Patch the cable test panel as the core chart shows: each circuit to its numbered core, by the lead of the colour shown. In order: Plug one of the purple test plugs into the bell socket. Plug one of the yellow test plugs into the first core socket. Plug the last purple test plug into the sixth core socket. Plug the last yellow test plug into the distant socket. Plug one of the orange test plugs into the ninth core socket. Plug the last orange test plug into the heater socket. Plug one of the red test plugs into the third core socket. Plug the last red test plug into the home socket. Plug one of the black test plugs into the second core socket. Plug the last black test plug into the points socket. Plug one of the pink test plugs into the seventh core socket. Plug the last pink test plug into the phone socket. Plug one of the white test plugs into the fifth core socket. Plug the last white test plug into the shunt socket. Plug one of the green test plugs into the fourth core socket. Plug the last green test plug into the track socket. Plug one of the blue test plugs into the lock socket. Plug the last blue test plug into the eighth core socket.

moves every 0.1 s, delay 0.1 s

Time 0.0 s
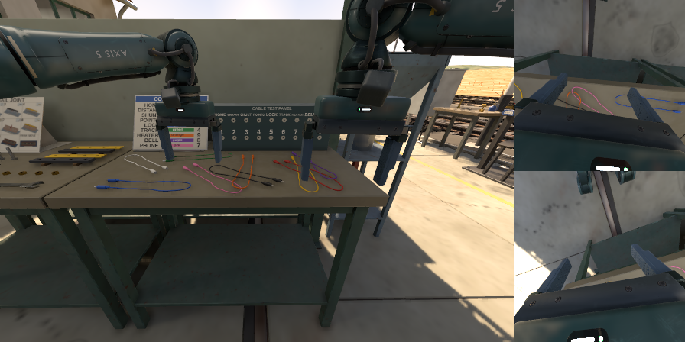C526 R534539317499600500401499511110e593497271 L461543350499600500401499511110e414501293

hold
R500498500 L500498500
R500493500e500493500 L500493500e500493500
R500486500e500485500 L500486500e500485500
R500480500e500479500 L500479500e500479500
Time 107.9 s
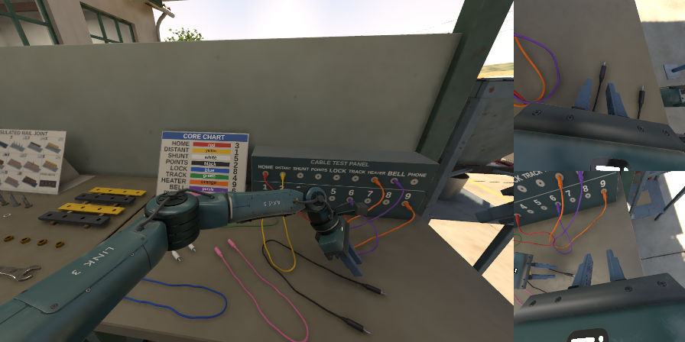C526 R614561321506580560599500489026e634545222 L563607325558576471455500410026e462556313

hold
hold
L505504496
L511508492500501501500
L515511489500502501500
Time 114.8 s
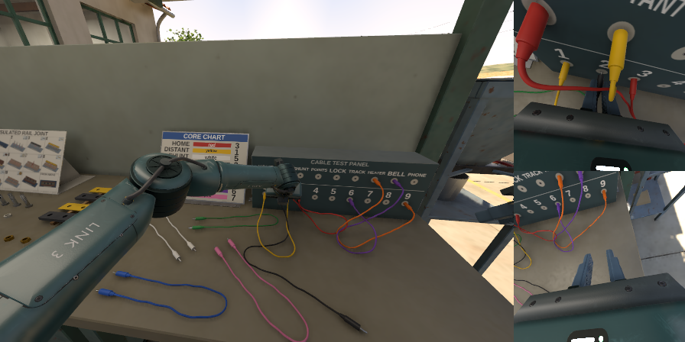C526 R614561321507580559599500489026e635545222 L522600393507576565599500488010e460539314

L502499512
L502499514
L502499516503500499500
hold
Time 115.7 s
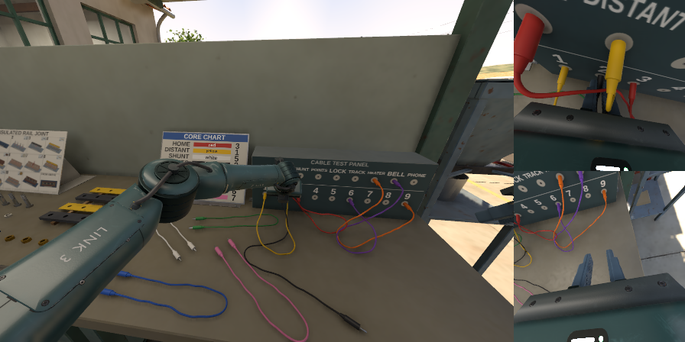C526 R614561321507580560599500489026e635545223 L523600395507576564599501489010e463541314

L500499500502500499521
hold
L501500499501500500500
hold
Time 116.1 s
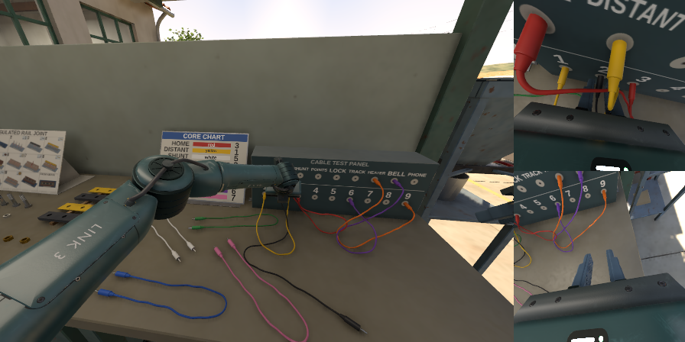C526 R614561321506580559599500489026e634544222 L522599394508575566599500489023e461540314

L500500498500500500494
L498496486
L496491472
L494485457
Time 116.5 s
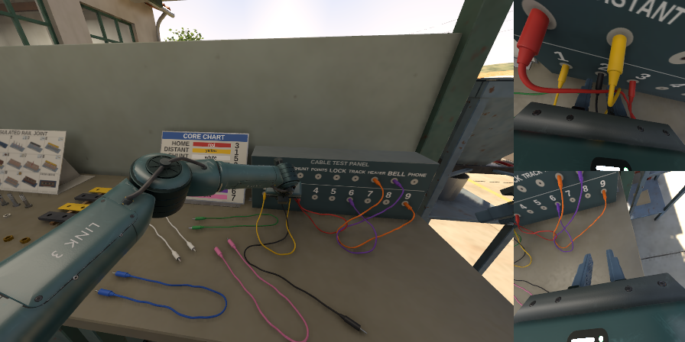C526 R614561321506580559599500489026e634544222 L522599392508575566599499489025e459538314

L493483447500502500500e475465496
L493481442500506500500
L493481442500511501500
L494483447500520501500
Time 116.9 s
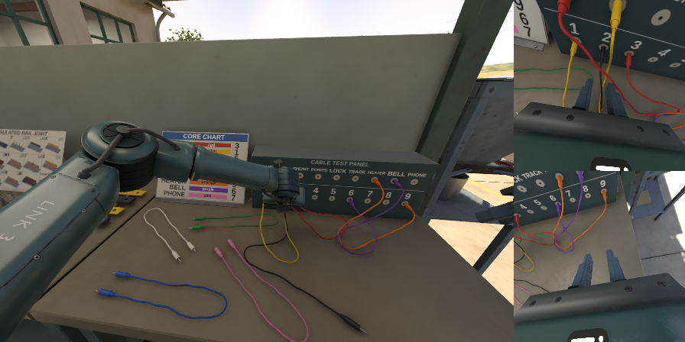C526 R614561321506580559599500489026e634545222 L520592372511574566599499485025e448524312

L497486454499529501500e458483491
L498490461499534501500e458490491
R500500500 L499494465500536501500e461495491
L499497466500536501500e465498491
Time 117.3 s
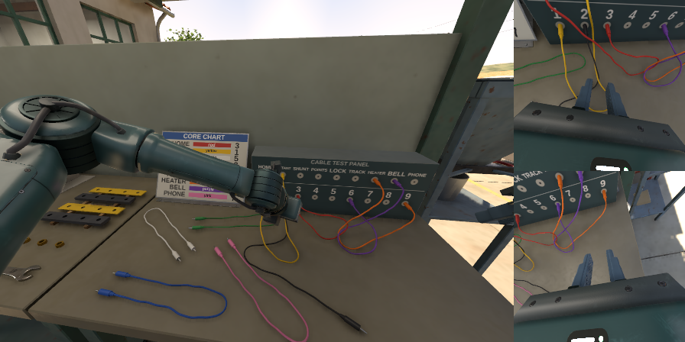C526 R614561321506580559599500489026e634545222 L519586352533574558587501450025e432517309

L499498466500536501500e470497490
L499498467500535501500
L499497468500534501500
L499497468500533501500e476522500
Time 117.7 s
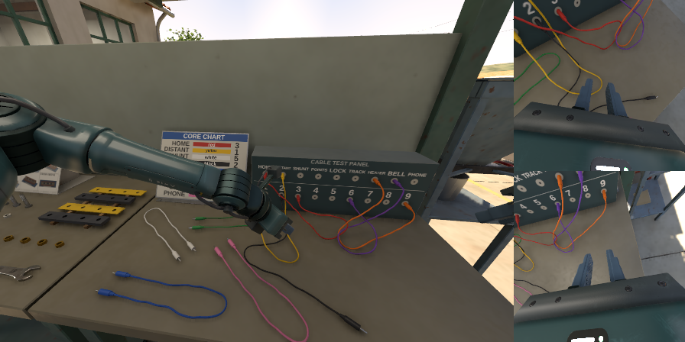C526 R614561321506580559599500489026e634545222 L518585337556575535551502414025e419516305

L499496467500534501500e477532503
L497496467500534501500
L497495466500535501500
L498495466500535501500
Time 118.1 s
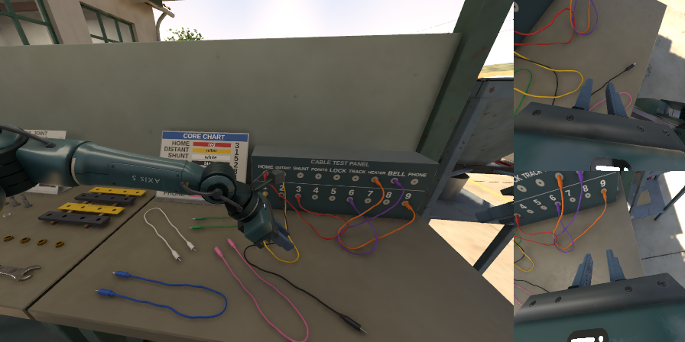C526 R614561321506580559599500489026e635545222 L517583324565576506505503400025e410526305

L498495468500533500500
L498496473500528500500
L498497479500522500500
L499498488500513500500
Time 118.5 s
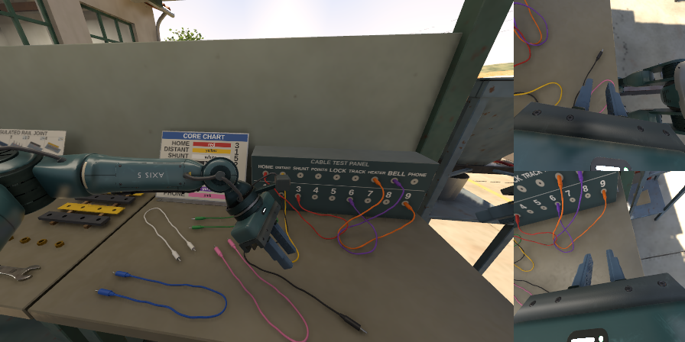C526 R614561321506580559599500489026e634544222 L516581311560577477461503408025e410534307

hold
hold
hold
B500499500
B500494500
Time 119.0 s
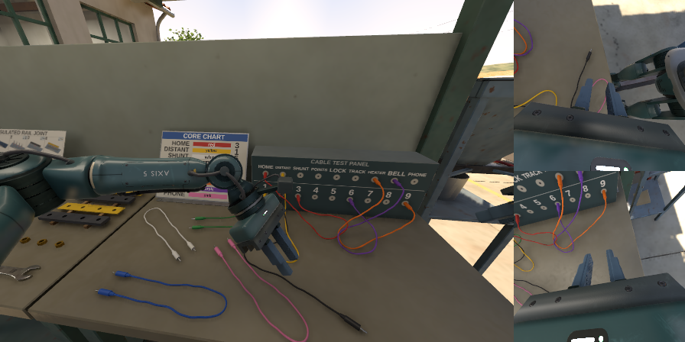C526 R614561321507580559599500489026e634544222 L516581308557577470451503413025e411536308

B500486500
B500478501
B500472501
B500469501
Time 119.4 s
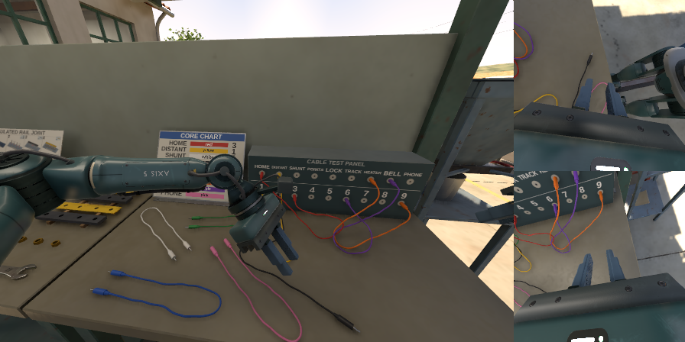C526 R614561321507580559599500489026e635544222 L516581308557576470451503413025e411536308

B499468501
B499469501
B500471501
B500476500
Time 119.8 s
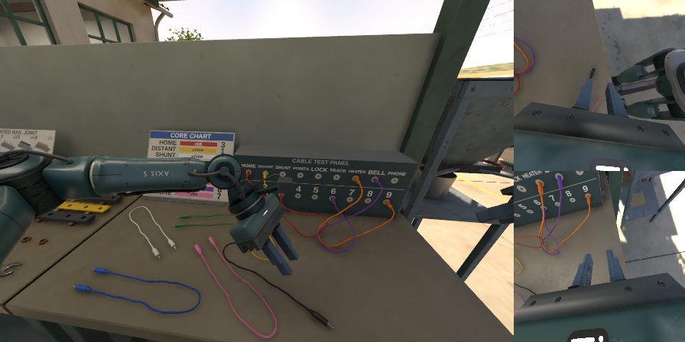C526 R614561321506580559599500489026e634544222 L516581308557577470451503413025e411536308

B500484500
B500492500
hold
hold
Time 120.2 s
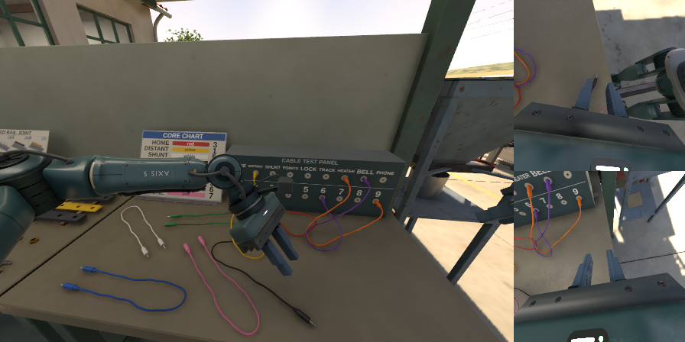C526 R614561321506580559599500489026e634545222 L516581308557577470451503413025e411536308

hold
hold
L499512504499503501500
L497525509497506502500
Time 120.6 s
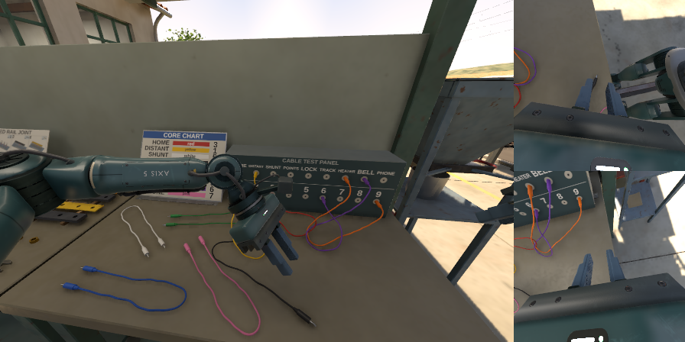C526 R614561321506580559599500489026e634544222 L516581308557577470451503413025e411536308

L496538513498508501500
L497543513499509500500
L500542508500507500500
L503535502500504500500
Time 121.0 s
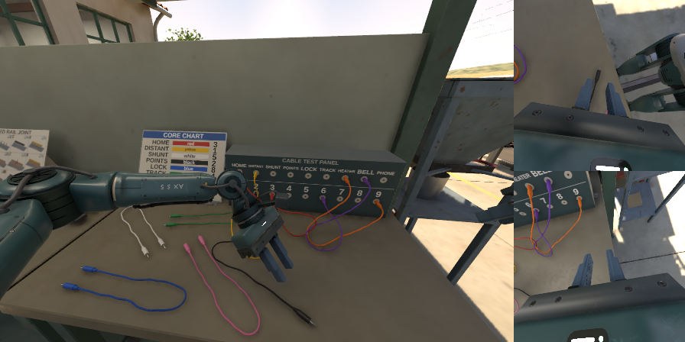C526 R614561321507580559599500489026e634544222 L514594313552577462442500419025e414545311

L504524499
L504516497e506504502
L502508499
hold
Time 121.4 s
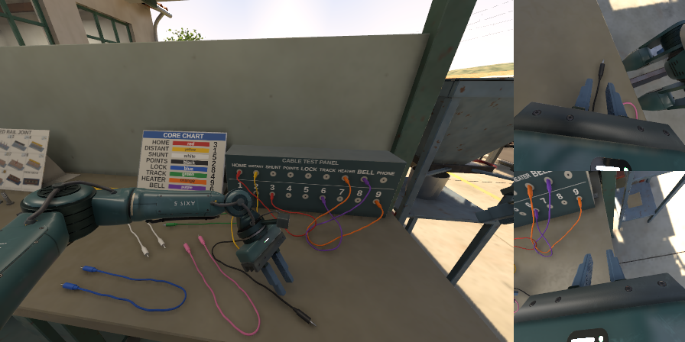C526 R614561321507580559599500489026e634544222 L516606313551576460439500421025e418551312

hold
hold
L506504495
L511508490
L515511486501501500500
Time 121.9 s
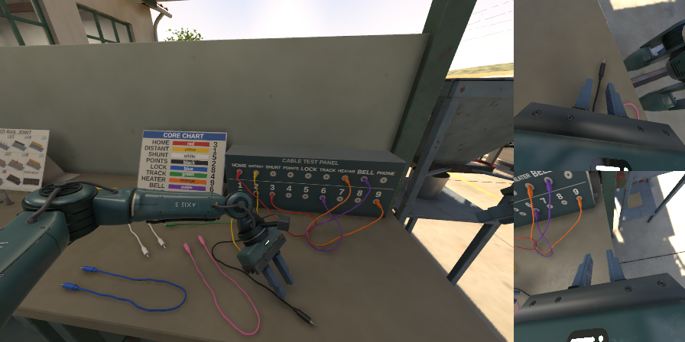C526 R614561321507580559599500489026e634544222 L517607312551576461439500421025e418551312

L515512486
L512515488
L509517491
L506516495
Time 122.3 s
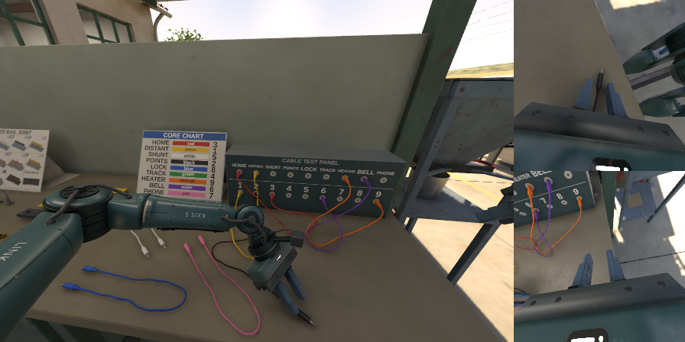C526 R614561321507580559599500489026e634544222 L523612306551577461438501421025e423553313

L503512498
L501507499
hold
L501502500500500501475
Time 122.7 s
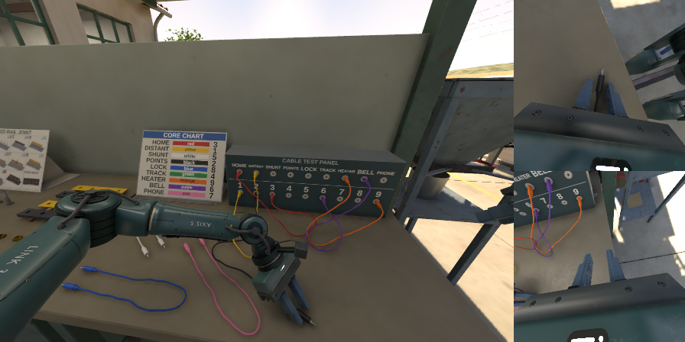C526 R614561321507580559599500489026e635544222 L524617305551577461438501421025e425556314

hold
L500502500500500500500
hold
hold
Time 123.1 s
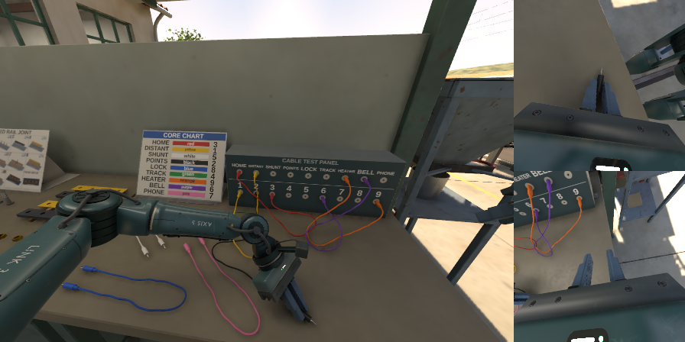C526 R614561321506580559599500489026e634544222 L524617305551577461439500421011e425556314

hold
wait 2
L498491500
L497479504499498501500
L498463516499489500500
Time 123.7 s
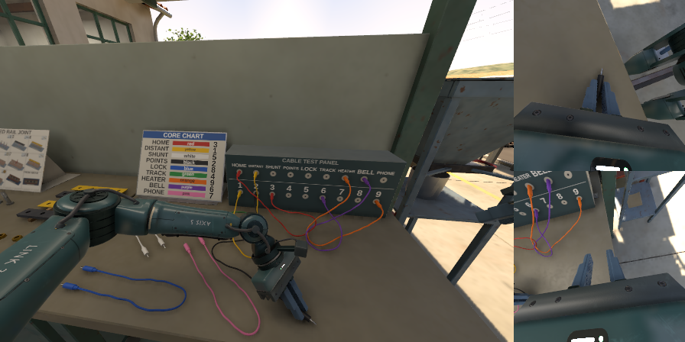C526 R614561321506580559599500489026e634544222 L524614305551577461439500421010e425555313

Re501500500 L500455526499479500500e484469496
L502455534499471499500e485464495
L503462537500467499500
L504472540500465498500
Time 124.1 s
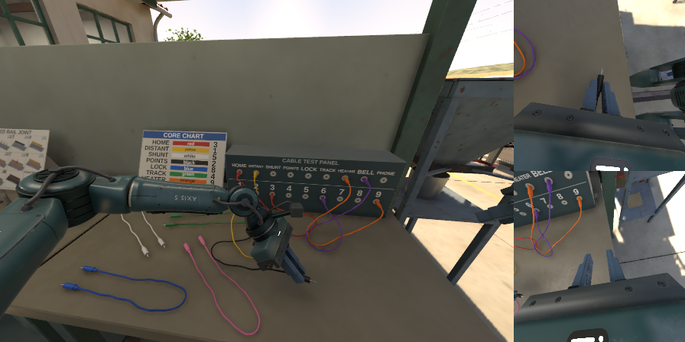C526 R614561321506580559599500489026e634545222 L524597317561576478467499406010e419544312

L504479540500464498500
L503488539500464498500
L503494539501465499500
L503495537501466499500e522466496
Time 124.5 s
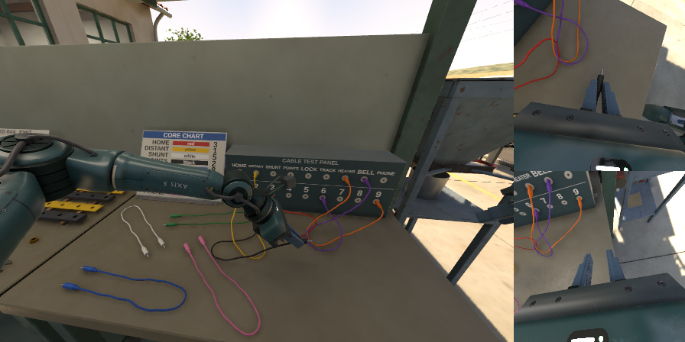C526 R614561321507580559599500489026e634544222 L526590333566574511517500402010e419529310

L502493536500467499500e520482499
L502489537500466498500e520491501
L502486539501465499500
L502483539502464499500
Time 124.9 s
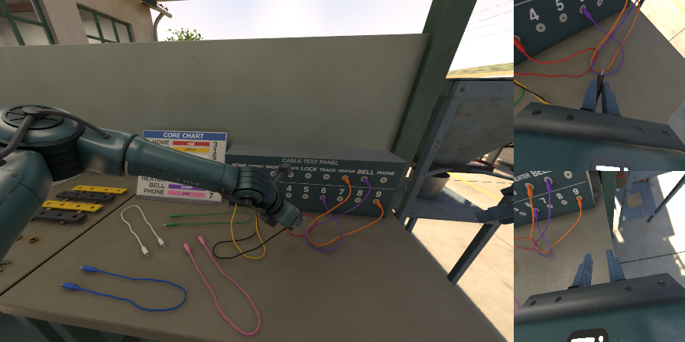C526 R614561321507580559599500489026e635544222 L527586349554573541560500420010e427520309

L502482538502464499500
L501481538502464499500
L501481539502464499500e545494498
L502487539502470499500
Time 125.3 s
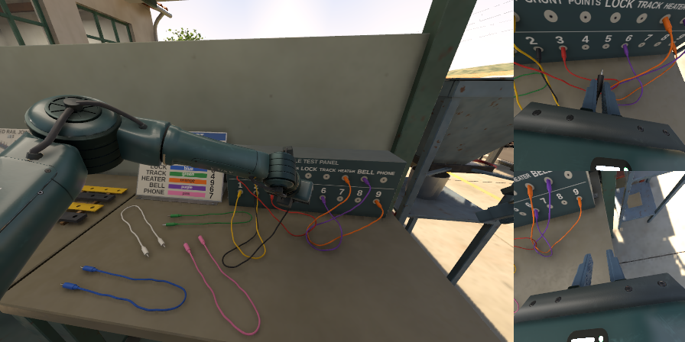C526 R614561321507580559599500489026e634544222 L527579365527571565592500461010e441517310

L503495539501478500500
L503504533500487500500
L502507524
L501505513
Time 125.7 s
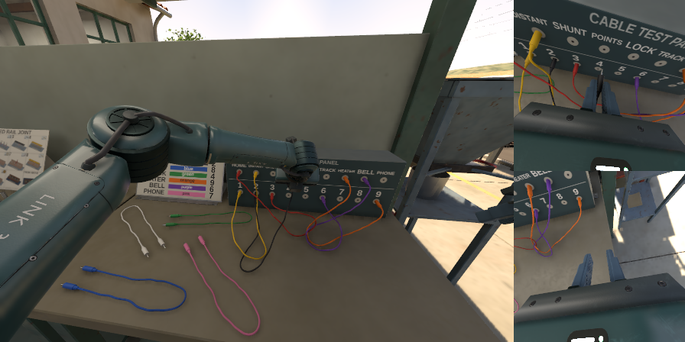C526 R614561321507580559599500489026e634544222 L528577380508571570599500488010e457521310

L500502505
hold
L501501500500500500500
hold
